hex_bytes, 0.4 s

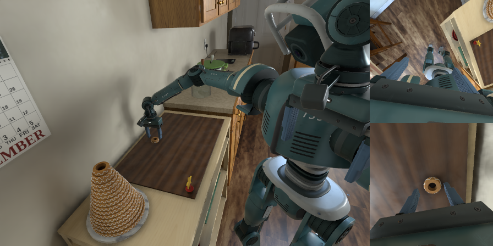R -226 670 956, 1 100 0, -95 1 32, 62. L 210 244 273, 0 100 0, -43 0 90, 110. Base. Camera 715, -4 53 85, 100 7 0

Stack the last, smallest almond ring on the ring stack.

7E48198937FD8017E56F6800800800800800800000800800800
